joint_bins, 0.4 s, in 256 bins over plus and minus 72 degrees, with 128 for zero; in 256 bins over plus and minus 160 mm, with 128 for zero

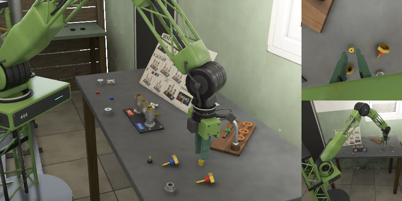R joints 5 45 93 0 41 -54, 918 -82 30, 0 0 -100, 75 -67 0, 25. Torso joints 563. Base. Camera 1212 -977 616, -42 81 -40, 89 46 0

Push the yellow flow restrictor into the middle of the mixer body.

128 130 129 128 125 128 62 128 128 128 128
